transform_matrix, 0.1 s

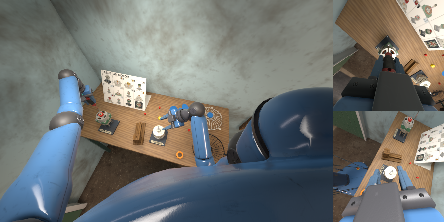R 391 -120 1126, 29 63 -72, 95 -9 30, 50. L 736 281 1099, 6 0 -100, 2 -100 0, 31. Base. Camera 93 -25 1752, 50 -19 -84, -35 -94 0
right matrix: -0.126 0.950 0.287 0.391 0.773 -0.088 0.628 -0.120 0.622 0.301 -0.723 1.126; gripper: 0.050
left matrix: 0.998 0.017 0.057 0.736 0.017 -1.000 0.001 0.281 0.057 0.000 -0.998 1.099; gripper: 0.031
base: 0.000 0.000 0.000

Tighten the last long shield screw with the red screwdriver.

right matrix: -0.125 0.950 0.286 0.392 0.773 -0.088 0.629 -0.119 0.622 0.300 -0.723 1.126
left matrix: 0.874 -0.481 0.063 0.737 -0.483 -0.876 0.007 0.281 0.052 -0.036 -0.998 1.095; gripper: 0.000
